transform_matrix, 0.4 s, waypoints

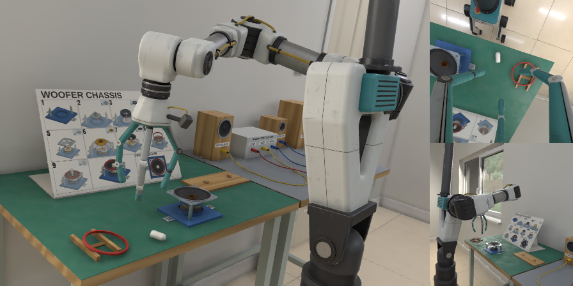R 370 223 120, 7 0 -100, 26 97 2, 93, tips 0 -51 200, 46 27 200, -47 27 200. Base. Camera -274 763 435, 63 -75 -23, -74 -66 12
matrix: -0.964 0.256 0.073 0.370 0.257 0.966 -0.001 0.223 -0.071 0.018 -0.997 0.120; gripper: 0.093; thumb: 0.000 -0.051 0.200; index: 0.046 0.027 0.200; middle: -0.047 0.027 0.200
base: 0.000 0.000 0.000

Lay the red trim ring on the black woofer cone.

matrix: -0.993 0.042 0.106 0.364 0.044 0.999 0.021 0.268 -0.106 0.025 -0.994 0.047; gripper: 0.057; thumb: 0.000 -0.031 0.172; index: 0.030 0.017 0.177; middle: -0.030 0.017 0.178
